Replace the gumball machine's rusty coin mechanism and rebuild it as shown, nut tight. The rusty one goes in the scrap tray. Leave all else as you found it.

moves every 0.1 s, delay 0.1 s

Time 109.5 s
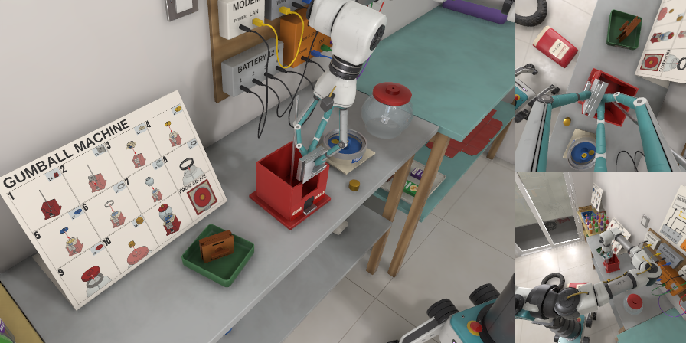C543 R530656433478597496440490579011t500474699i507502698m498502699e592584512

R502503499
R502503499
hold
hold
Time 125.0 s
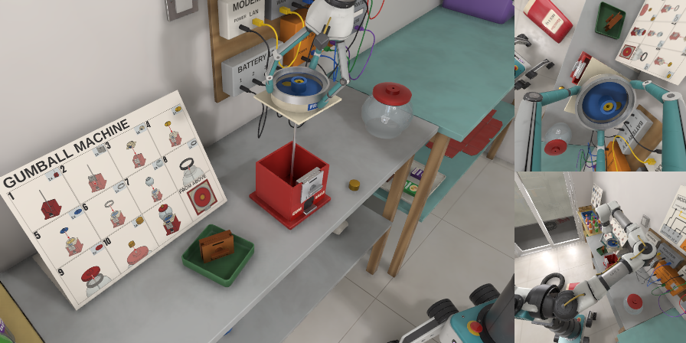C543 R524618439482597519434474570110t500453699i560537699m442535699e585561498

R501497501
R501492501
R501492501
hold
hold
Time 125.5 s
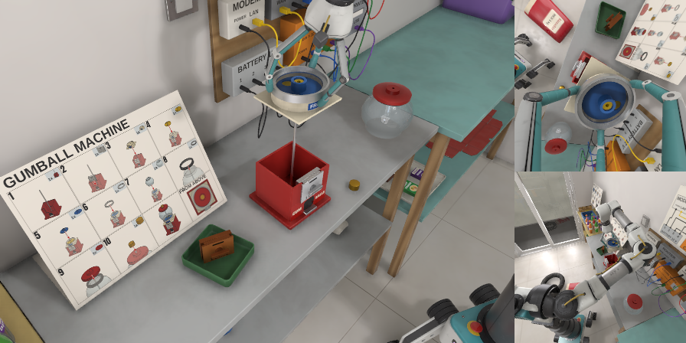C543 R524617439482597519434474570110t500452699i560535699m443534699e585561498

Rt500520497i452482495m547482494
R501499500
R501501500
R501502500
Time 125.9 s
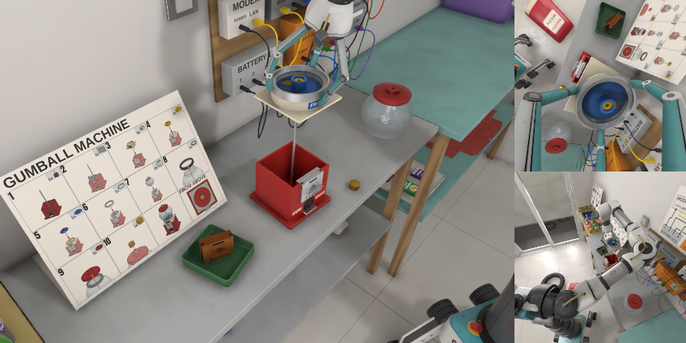C543 R524617439482597518434475571110t500452699i560536699m442534699e585561499

R501503500
R501503500
R501504500
R501504500
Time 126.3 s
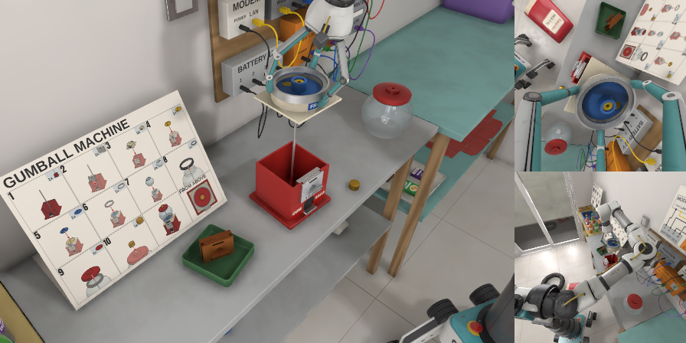C543 R524618439482597518434474571110t500453699i560536699m442535699e585561499

hold
hold
R500497499t500518498i452482496m547482495
R500492499
R501492498
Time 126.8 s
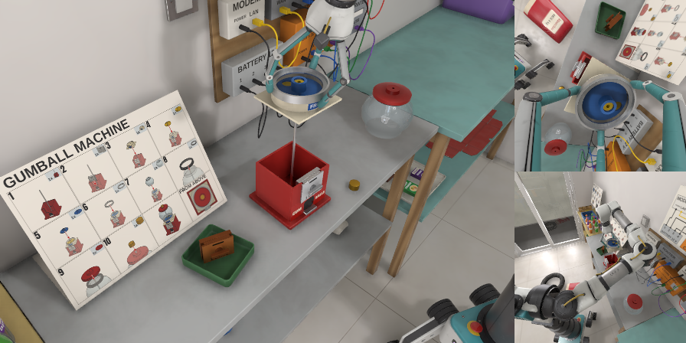C543 R524618439482597519434474570110t500453699i560537699m442535699e585561498

hold
R502494499
R502496499
R502499499
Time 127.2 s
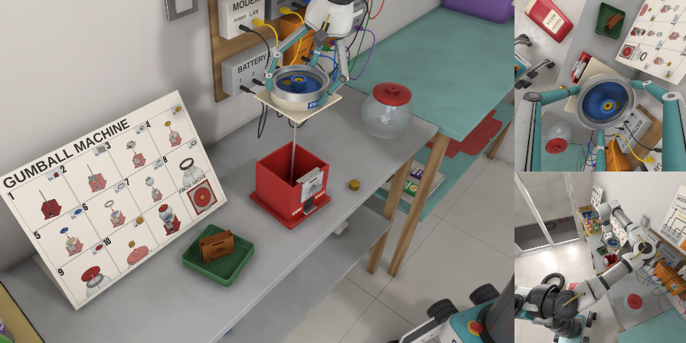C543 R524616439482597519434474571110t500453699i560537699m442535699e585561498

R502502499t500518498m548484495
R502503499
R502503499
R502503499
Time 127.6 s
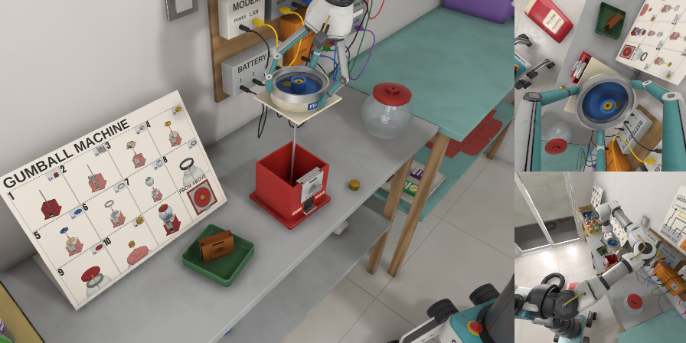C543 R524618439482597519434474571110t500453699i560537699m442535699e585561498

R502504499
hold
hold
R500497500
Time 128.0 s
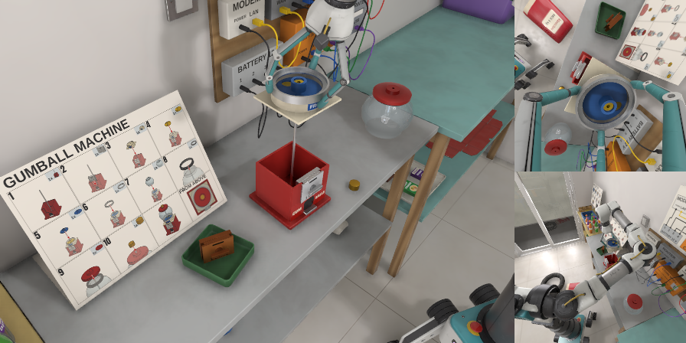C543 R524618438482597519434474571110t500454699i560537699m442536699e585562498

R500492500
R500491500
hold
Rt500517498
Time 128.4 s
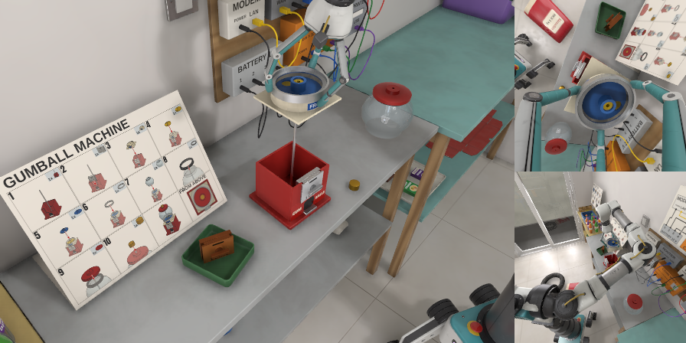C543 R524617438482597519434474571110t500453699i560537699m442535699e585561498

hold
R501500500
R501502500
R502504500
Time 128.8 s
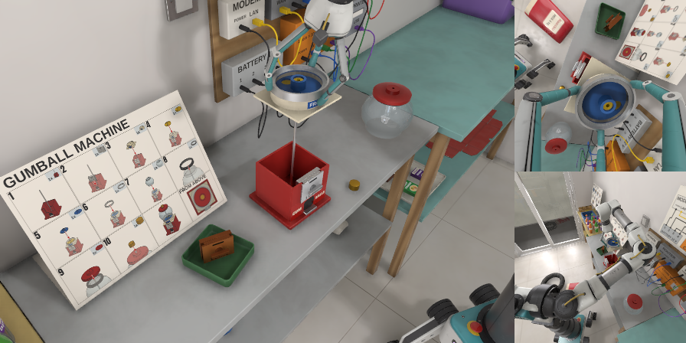C543 R524617439482597518434475571111t500453699i560537699m442535699e585561498

R501504500
R501504500
R501504500
hold
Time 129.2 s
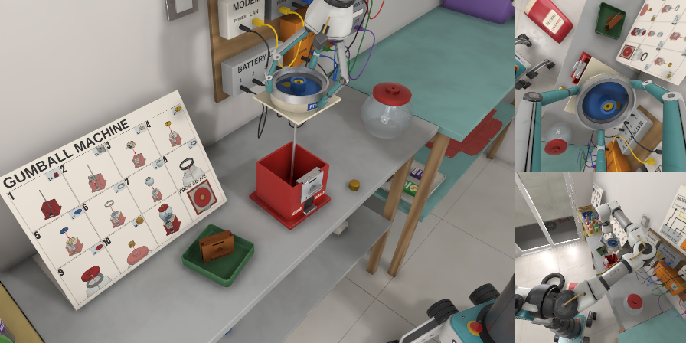C543 R524618439482597518434474571111t500453699i560537699m442535699e585562498

hold
R501497500t500515499i452483496m548484495e501497500
R502492500
R503492500
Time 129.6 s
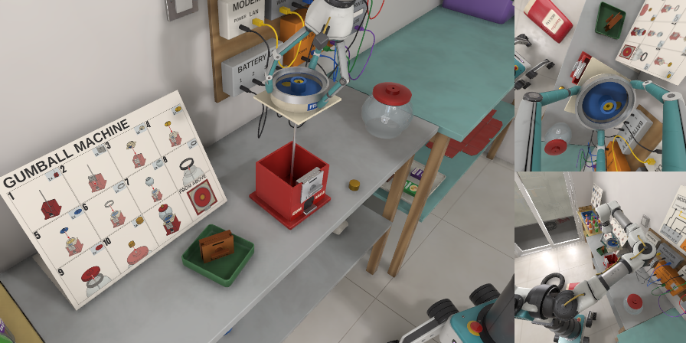C543 R524618439482597519434474571111t500453699i560537699m442535699e585562498

R503493500
hold
hold
R502499499
R502502499
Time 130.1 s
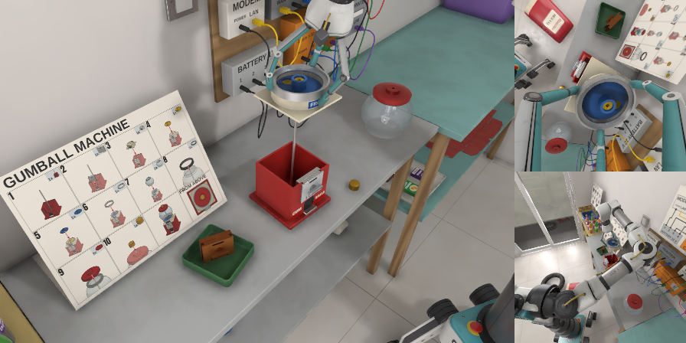C543 R524616439482597518434474571111t500453699i560536699m442535699e586561498

R502503499
R502504499
R502503499
R502504499
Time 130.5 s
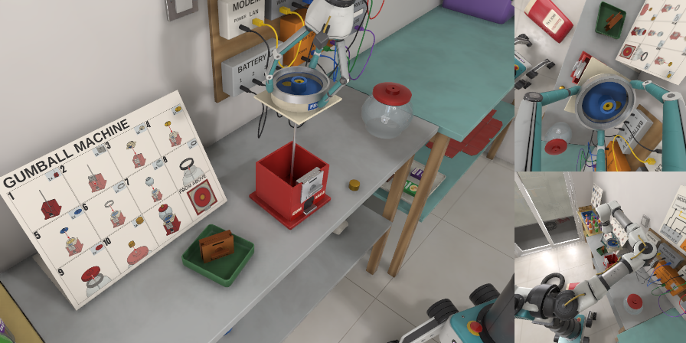C543 R524618439482597518434474571111t500453699i560537699m442535699e586561499

hold
hold
R500497500
R499492500
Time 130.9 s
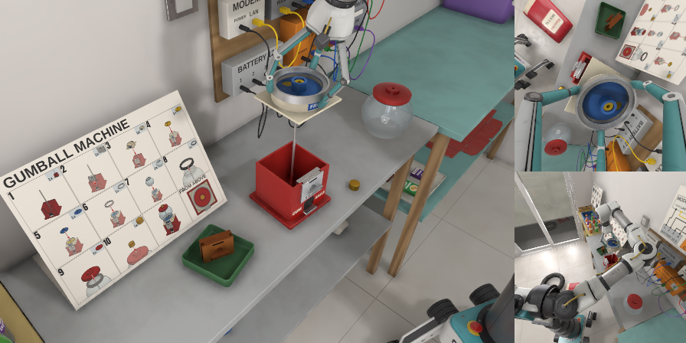C543 R524618439482597519434474571111t500454699i560537699m442536699e585561499

R499491500
hold
hold
hold
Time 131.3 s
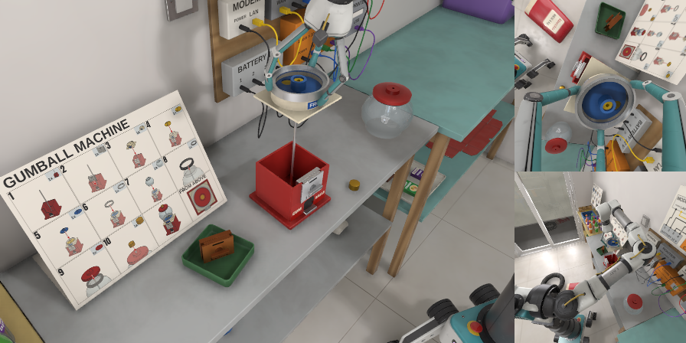C543 R524616439482597518434475571111t500453699i560536699m442535699e585561498

R501499500
R501502500
R501503500
R501504500
R501504500
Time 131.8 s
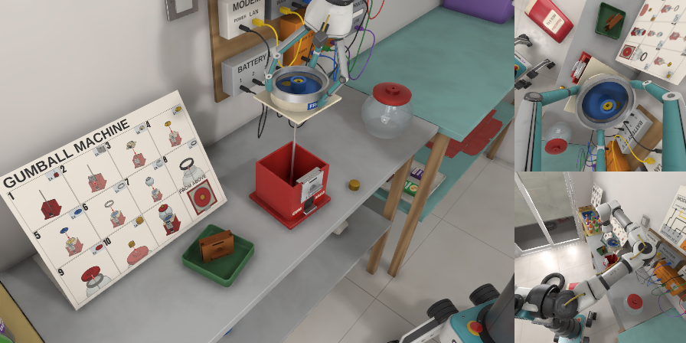C543 R524617439482597518434475571111t500453699i560536699m442535699e585561498

R501504500
Rt501515498i451484495m548486494
hold
R501503501
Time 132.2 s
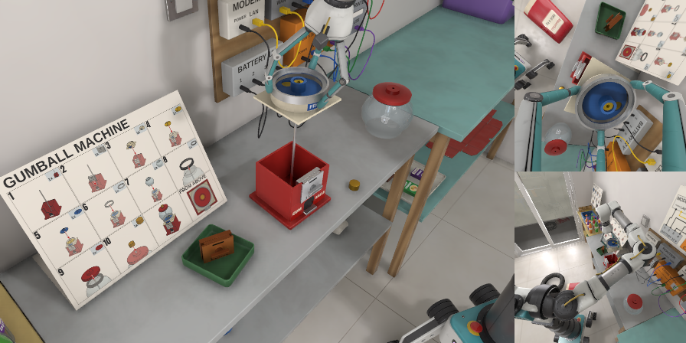C543 R524618438482597518434474571111t500453699i560537699m442535699e585561498

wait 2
R501497500
R502492499
R503491499
R503492499
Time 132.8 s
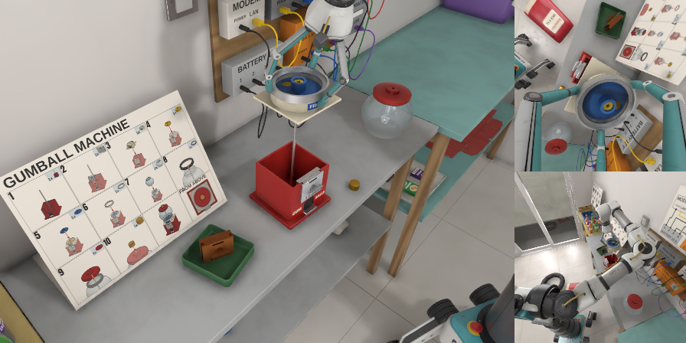C543 R524617439482597519434474571111t500453699i560537699m442536699e585561498

hold
hold
R502500498
R502502498
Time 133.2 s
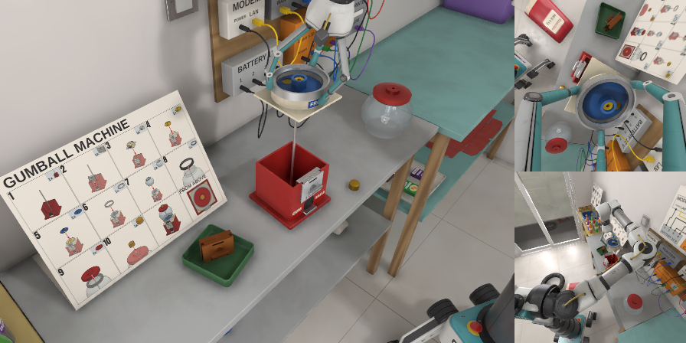C543 R524616439482597519434474571111t500454699i560537699m442536699e585561498

R502503499
R502503499
R502503499
R502503499
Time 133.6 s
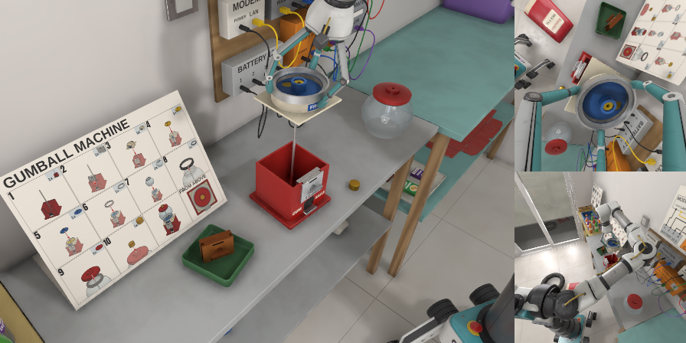C543 R524618438482597519434474571111t500454699i560537699m442536699e585561498

hold
hold
hold
R502508499
R502521499
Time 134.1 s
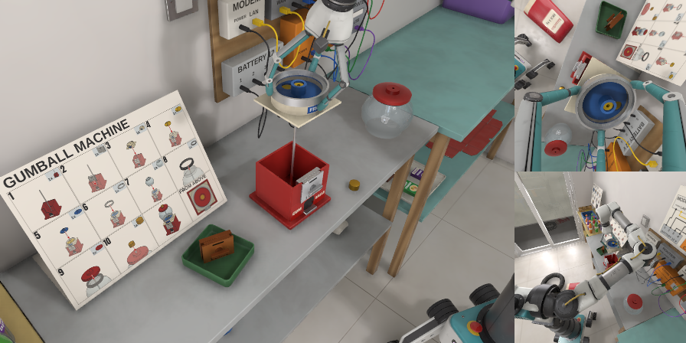C543 R524619438482597519434474571111t500454699i560537699m442536699e585562499

R501534500
R501540499t501513499i451484496m548485495e499514504
R501543500e500514505
R502544500
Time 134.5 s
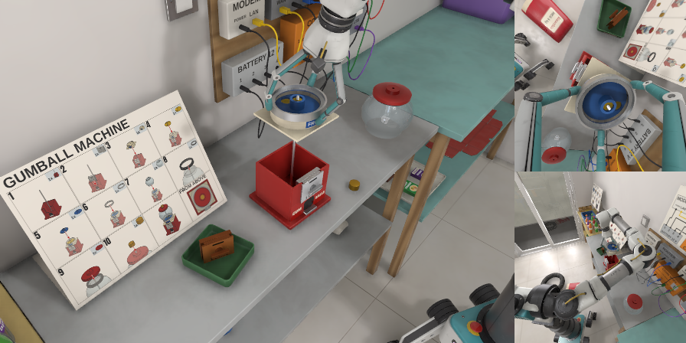C543 R524630438482597519434474570111t500453699i560537699m442536699e585566499

R502545500t501514499
R501544500t501514499
R501541500
R501536500i451485495
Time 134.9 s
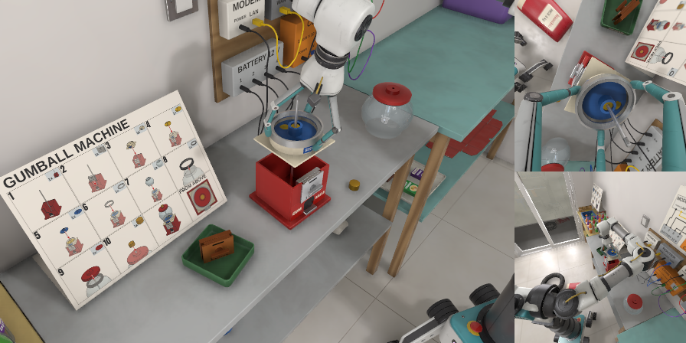C543 R524649439482597519434474571111t500453699i560537699m442535699e584573500

R501527500
R501518500
R501512500
R501509499
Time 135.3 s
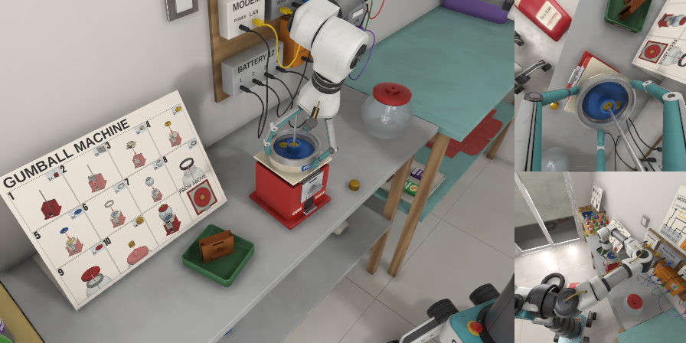C543 R524660439482597519434474571111t500453699i560537699m442535699e583577500

R501505499
hold
hold
R501499500t501510499i464485499m535486498
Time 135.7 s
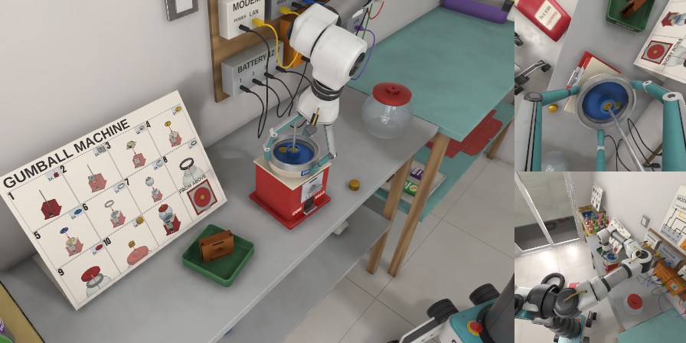C543 R524662439482597519434474571111t500453699i560537699m442535699e583577500

Rt500503500i487496501m513496501
Rt500499500i500501500m500501500
Rt500499500i501501500m499502500
Rt500499500i501501500m499502500
Rt500498500i501501500m499501500
Rt500493500i504503500m496503500
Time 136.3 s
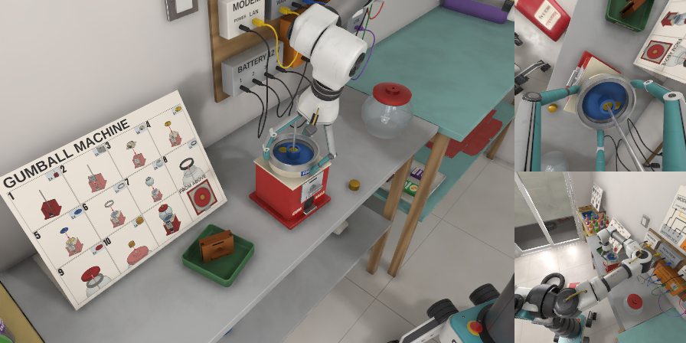C543 R524662439482597519434474571117t500450699i563538699m440536699e583577500

Rt500482500i510505500m491504500
Rt500479500i510504500m491504500
Ri505501500m495502500
Ri499499500m500499500
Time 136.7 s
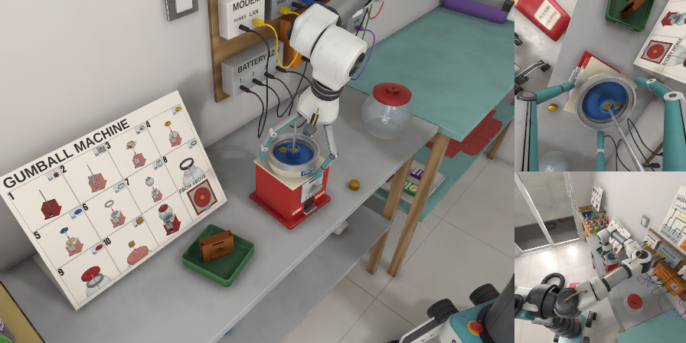C543 R524662439482597519434474571144t500429700i573543699m431541699e583577500

Ri497498500m502498500
Ri497497500m503498500
Ri497497500m504498500
Ri496498500m504498500
Ri496498500
R502497499t500495500i500501500m498501500
R502487499t500490500i507504500m492504500
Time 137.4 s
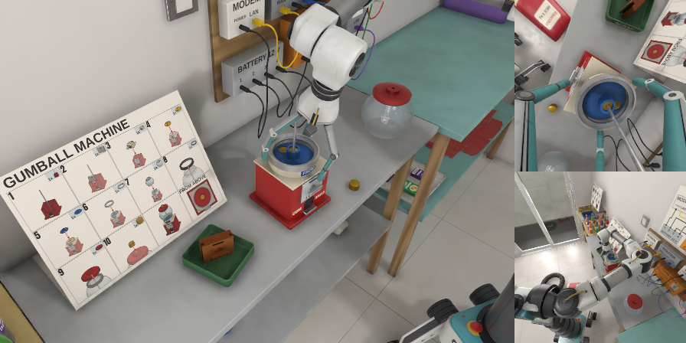C543 R524662439482597519434474571137t500427700i566538699m436537699e583577500

R502474499t500486500i512507500m488507500
R501460499t500484500i514508500m486508500e503486502
R501451499t500489500i509505500m490506500e503483501
R501447499e503481500
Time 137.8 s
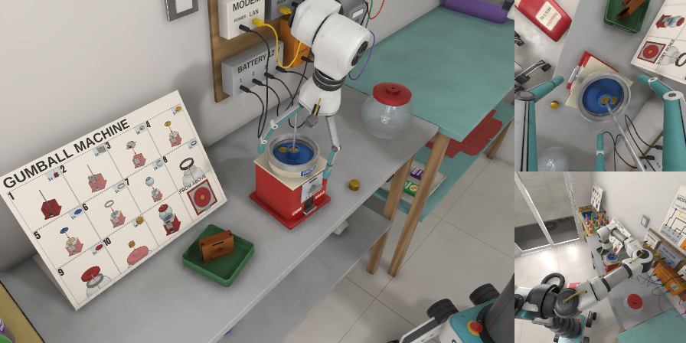C543 R524653439482597518434474571173t500407700i581547699m420546699e584573500

R502446499e502482498
R502445499e502480497
R502445499e502482497
R502446500e502483497
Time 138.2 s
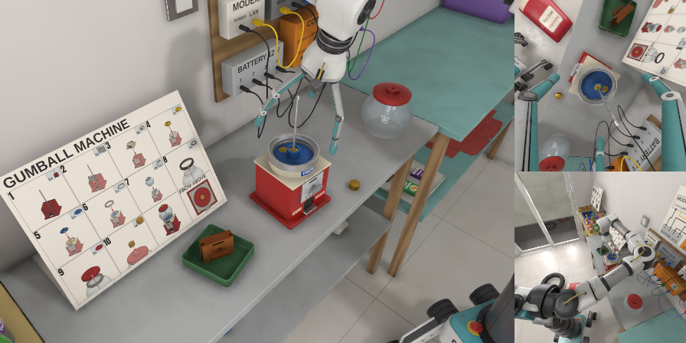C543 R524633438482597518434474570175t500405700i583548699m417548699e585565500

R503450502500502499500e502485497
R508462506500505500500
R513476511499510500500
R519492518499515501500
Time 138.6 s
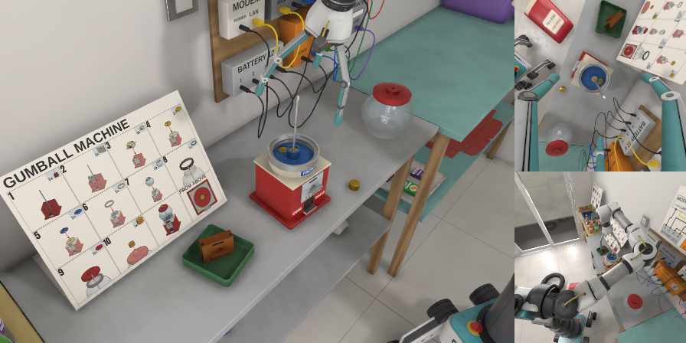C543 R525617440483597519437475573175t500405700i583548699m417548699e587561500

R522503523498519501500
R525510526497521501500
R526512526497522501500
R527513527497522501500
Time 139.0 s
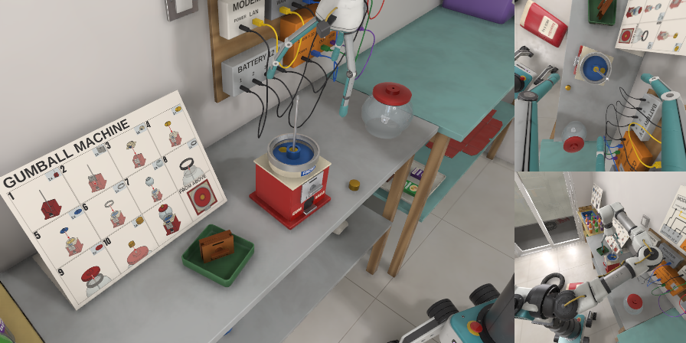C543 R532618447485597519453476585175t500405700i583548699m417548699e590563506

R527513526497522501500
R527513527497522500500
R527513527497522500500
R526513527497522501500
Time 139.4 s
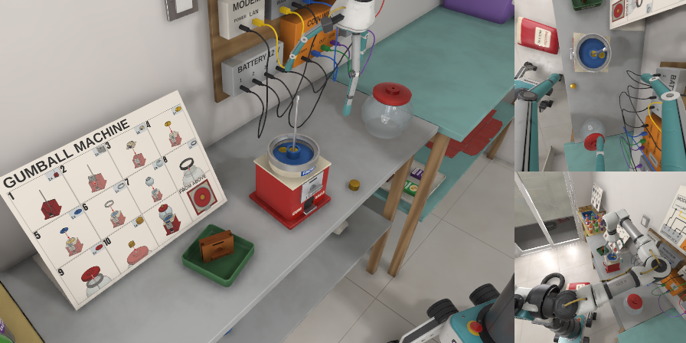C543 R543624459490598519482480596175t500405700i583548699m417548699e600570518

R526513526497522501500
R527513526498522501500
R527513526498522500500
R527513527497522501500
